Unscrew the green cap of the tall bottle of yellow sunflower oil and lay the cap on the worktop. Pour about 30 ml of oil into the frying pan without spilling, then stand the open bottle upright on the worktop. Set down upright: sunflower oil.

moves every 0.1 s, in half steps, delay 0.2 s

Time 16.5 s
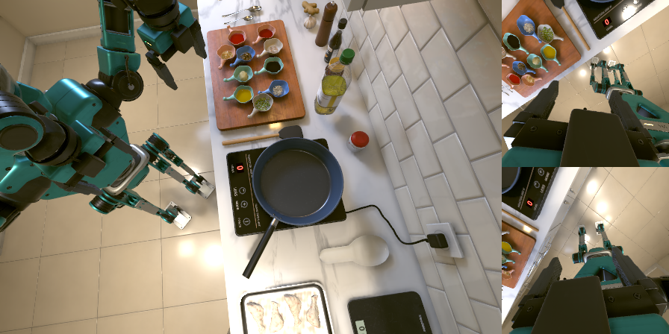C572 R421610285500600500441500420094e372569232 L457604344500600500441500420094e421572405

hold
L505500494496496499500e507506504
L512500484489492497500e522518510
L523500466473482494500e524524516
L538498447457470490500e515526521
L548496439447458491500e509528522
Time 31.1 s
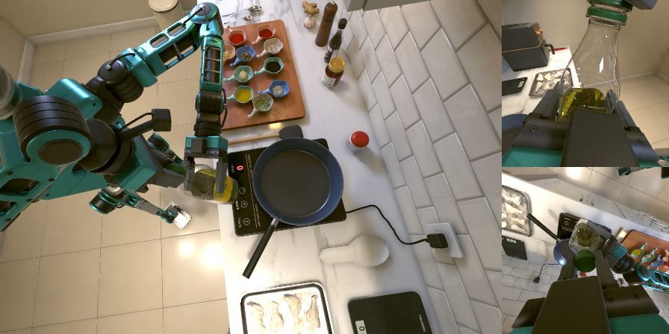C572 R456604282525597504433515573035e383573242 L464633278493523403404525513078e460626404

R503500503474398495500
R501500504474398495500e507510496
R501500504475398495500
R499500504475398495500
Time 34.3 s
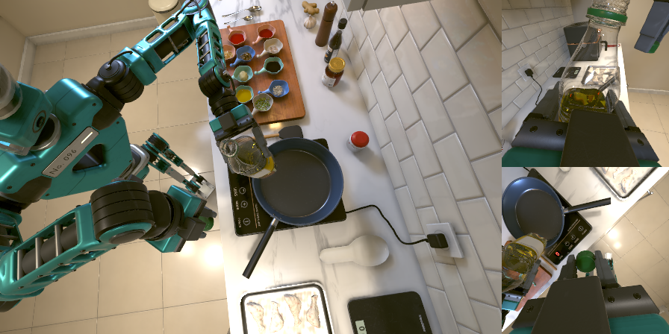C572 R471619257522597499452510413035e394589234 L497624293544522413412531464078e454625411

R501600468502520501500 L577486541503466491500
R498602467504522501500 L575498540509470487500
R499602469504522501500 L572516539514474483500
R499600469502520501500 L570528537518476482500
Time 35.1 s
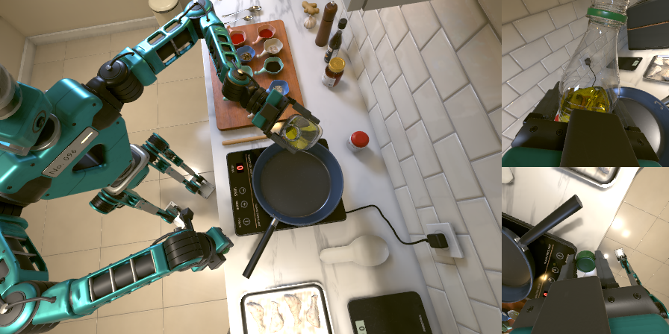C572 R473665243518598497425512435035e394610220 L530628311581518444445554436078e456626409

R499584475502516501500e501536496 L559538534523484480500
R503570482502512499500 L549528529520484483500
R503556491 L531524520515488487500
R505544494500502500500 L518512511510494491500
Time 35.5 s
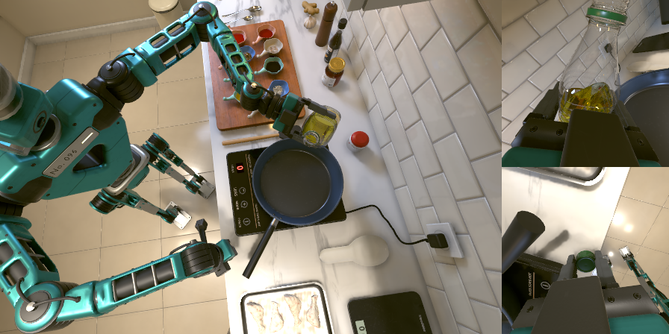C572 R473685237516599497417512446035e394620218 L544637319590513459462571441078e458627407

R504536499 L508504506507498496500
R504528499
R502520499
R500510500
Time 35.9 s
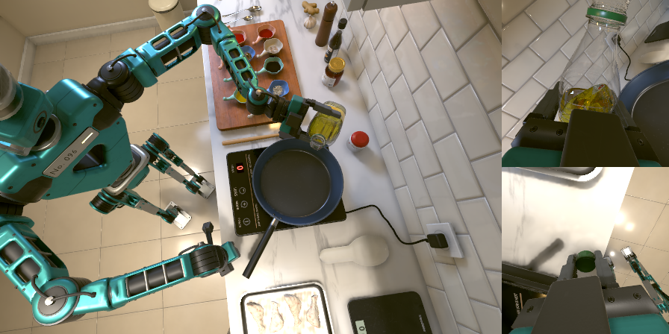C572 R474695236516599497416512448035e396626219 L548640321592511463468576443078e460628405

R500504500 L498496501503500497500
L498496501
hold
hold
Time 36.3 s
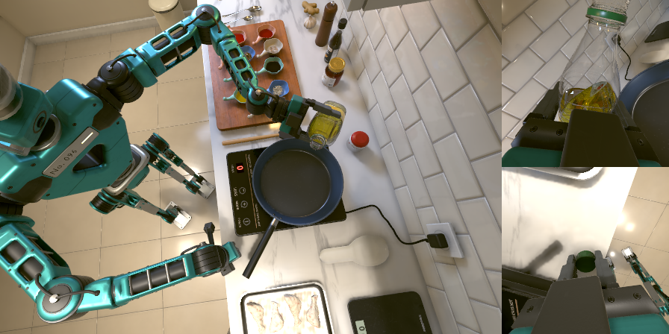C572 R475697236516599497416512448035e396628220 L548640322592511463469576444078e460628405

hold
hold
L499496498
hold
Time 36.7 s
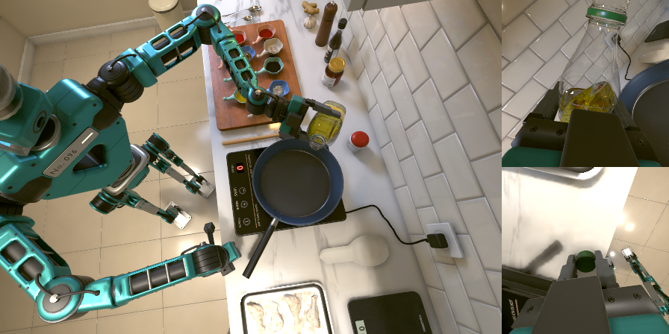C572 R475697236516599497416512448035e396628220 L548640322592511463468576444078e460628405

hold
hold
R500502500500500500517
hold
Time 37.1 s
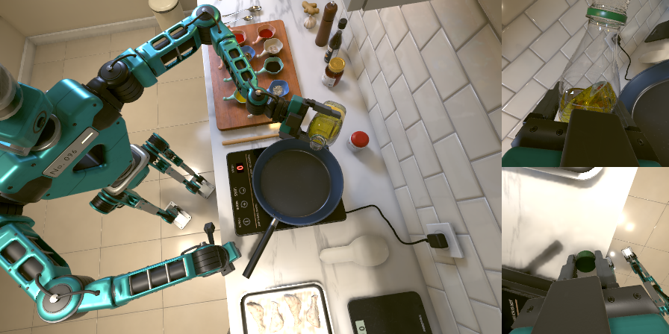C572 R475697236516599497416512448035e396628220 L548640321592511463468576444078e460628405

hold
hold
L498494499
hold
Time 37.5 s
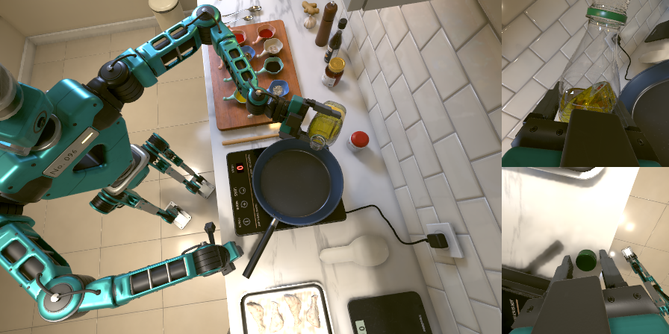C572 R475697236516599497416512448052e396628220 L548640321592511463468576444078e460628405

hold
hold
R496486499 L499502502509500495500
R491468498 L502508506514500492500
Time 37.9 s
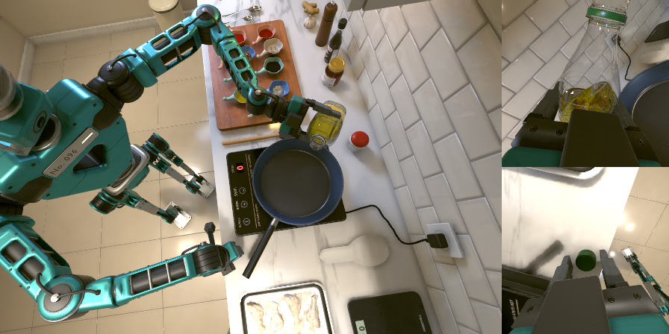C572 R475697236516599497416512448052e396628220 L548640321592511463468576444078e460628405

R488446502 L503514510519500488500
R482434503 L503518510525500486500
R469430507 L503520510529500485500
R455432510 L505520509528500483500
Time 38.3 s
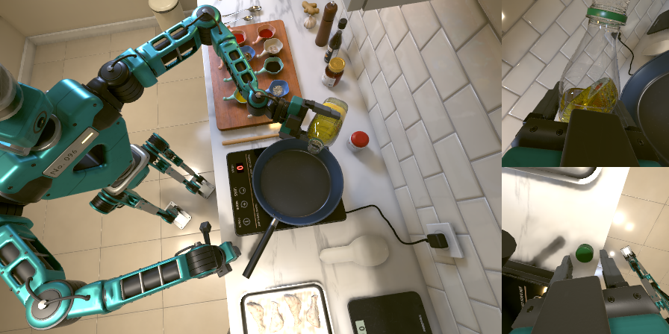C572 R473688236516599497416512448052e395624218 L549643323593509464473584453078e460628405

R445434512 L505522509526500484500
R441434512 L503520510527498486500
R441434512 L503516510525498486500
R443436511 L502510508521500487500
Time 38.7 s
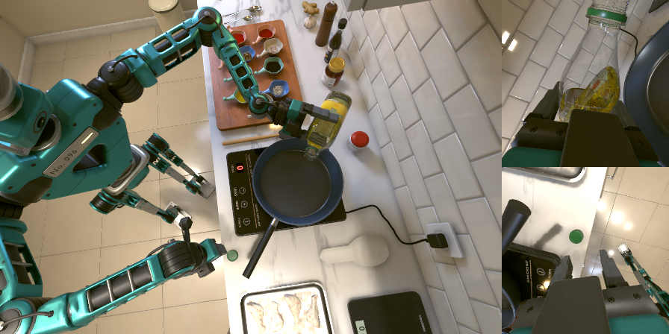C572 R463673239516599497416512448052e388615212 L550648325594506466483594471078e460630405

R453450510 L501504504518500490500
R465464509 L499500502514500492500
R482482503 L500496500512500492500
R494494502 L500496500512500492500
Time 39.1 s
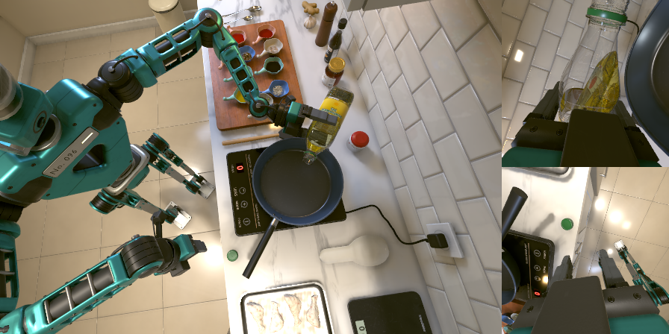C572 R451660241516599497416512448052e378606206 L551650326594503467492599486078e460630404

L500496500510500493500
L498496501507500496500
L498496501505500496500
hold
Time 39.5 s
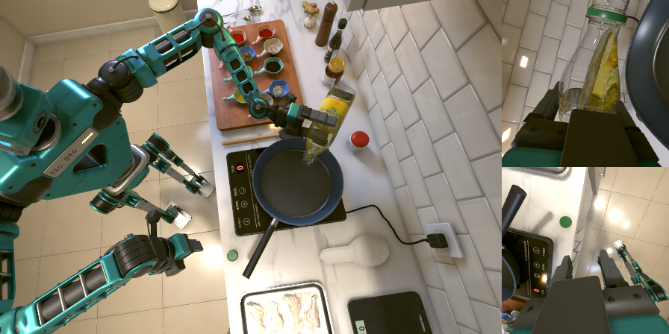C572 R450660241516599497416512448052e378606206 L551650326594502467495600492078e461630404

hold
hold
hold
hold
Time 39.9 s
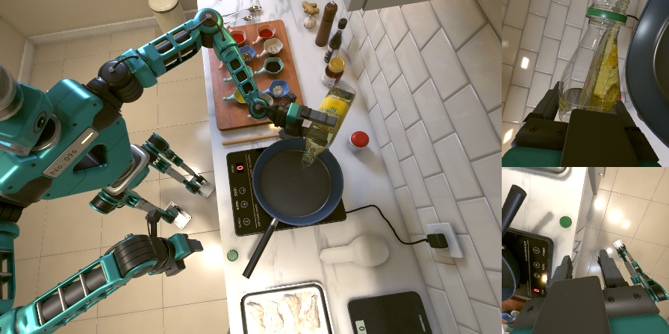C572 R450660241516599497416512448052e378606206 L551650326594501467496600493078e461631404

hold
hold
hold
hold
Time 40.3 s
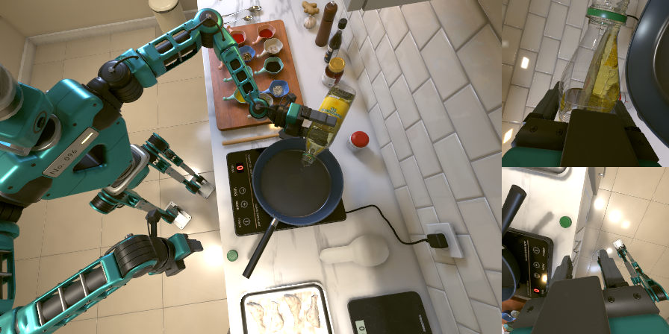C572 R450660241516599497416512448052e378606206 L551650326594501467496600493078e461631404

hold
hold
hold
hold
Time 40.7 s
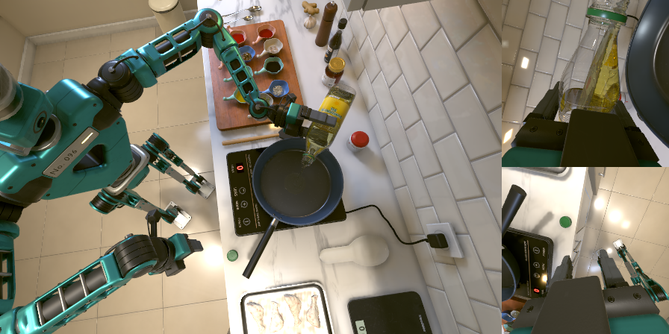C572 R450660241516599497416512448052e378606206 L551650326594501467496600493078e461631404

hold
hold
hold
hold
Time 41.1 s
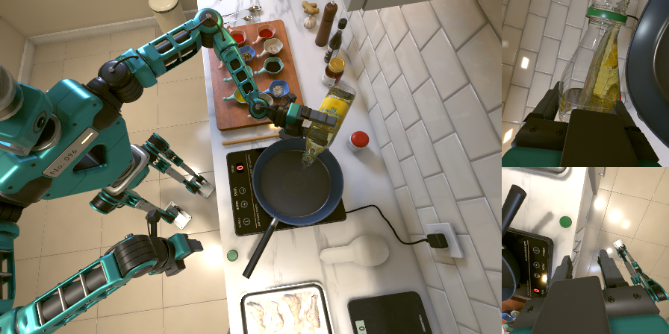C572 R450660241516599497416512448052e378606206 L551650326594501467496600493078e461631404

L498494499498500501500
L497490497493500504500
L496484495485500507500
L496480493480500510500
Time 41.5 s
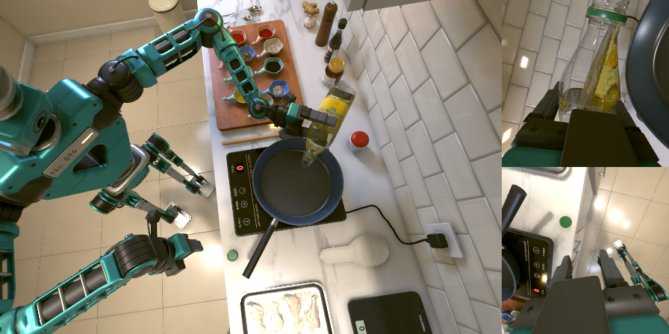C572 R451660241516599497416512448052e378606206 L551650326594502467495599491078e461630404

L494480494477500513500
L493476492473500514500
L493474490471500515500
L495474489471500515500e502488501
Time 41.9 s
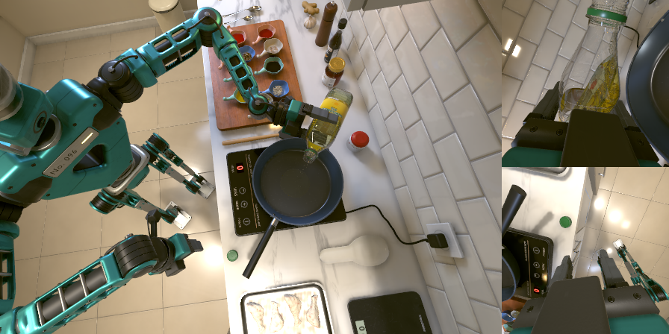C572 R450660241516599497416512448052e378606206 L550647324594506466485595473078e460630404

L496476493471500513500
L496478499471500513500
L503488516472496513500
L509494531472494511500
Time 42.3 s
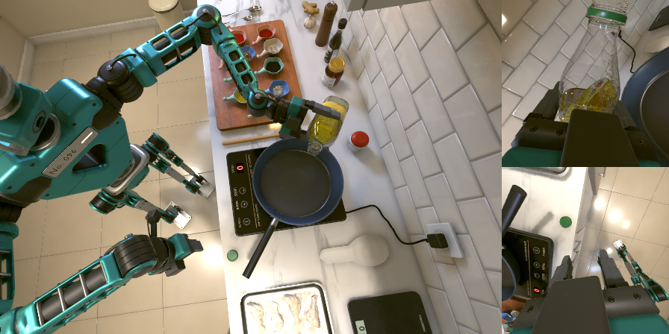C572 R450660241516599497416512448052e378606206 L549642323593509465473583451078e460628405

L516504545470490511500
L520512559470488511500
L522514564471488509500
L523514568471486509500
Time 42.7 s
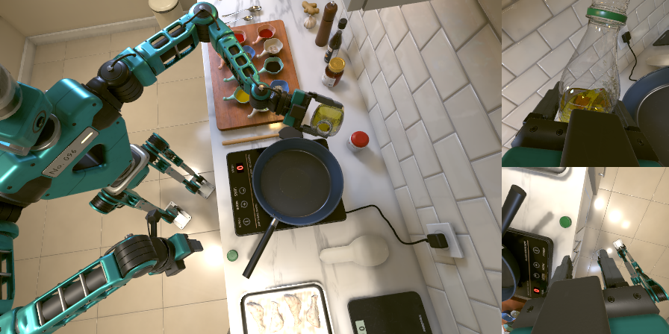C572 R450660241516599497416512448052e378606206 L552643332594511468468562429078e457628408

L523516568470486511500
L523516568470486511500
L523516570469486509500
L523516570469486509500
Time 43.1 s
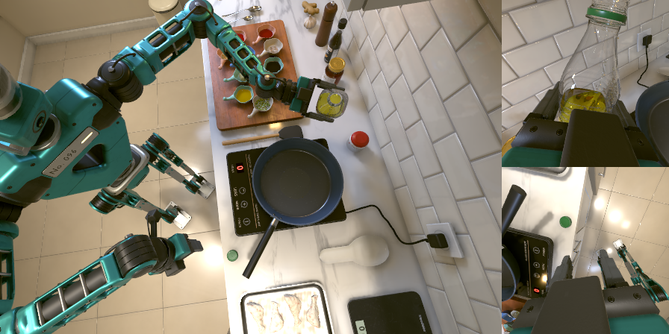C572 R450660241516599497416512448052e378606206 L557646346596512474471543414078e454628411

L525518574472486511500
L526518578472488511500
L524522572473488508500
L521524563477490507500
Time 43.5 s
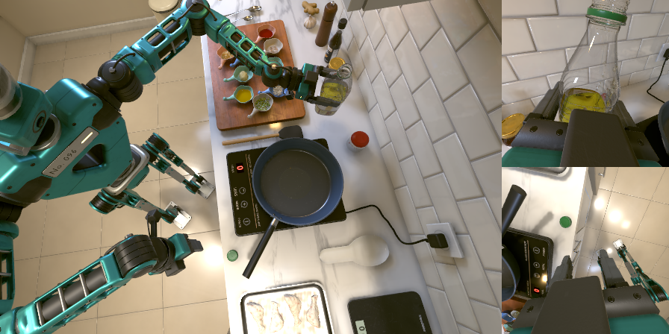C572 R450660241516599497416512448052e378606206 L563651362597514481478519404078e451628414

L513526542483492507500
L506528527491494505500
L502526512496498501500
L499522502
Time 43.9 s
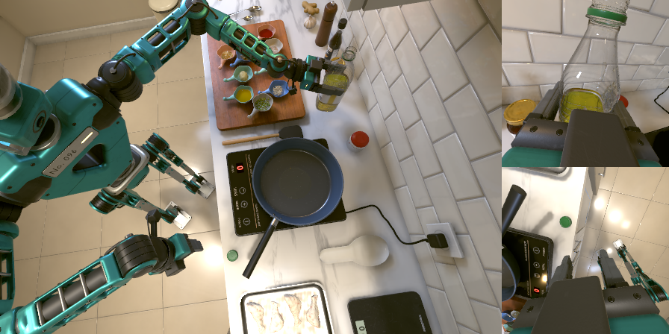C572 R450660241516599497416512448052e378606206 L567657374597517484484502401078e450628415

L498516499498500501500
L500506500
L500500500
hold
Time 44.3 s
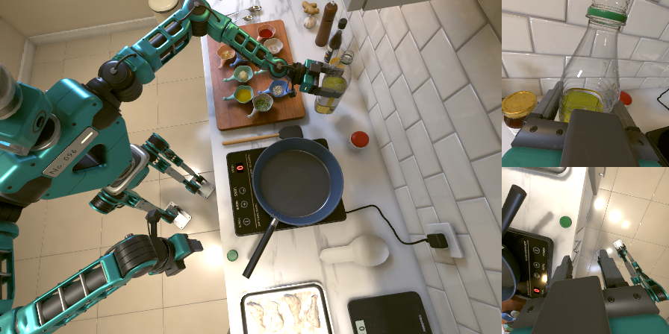C572 R450660241516599497416512448052e378606206 L567662375597517484484500401078e451628414

hold
L500502500500500500516
hold
hold
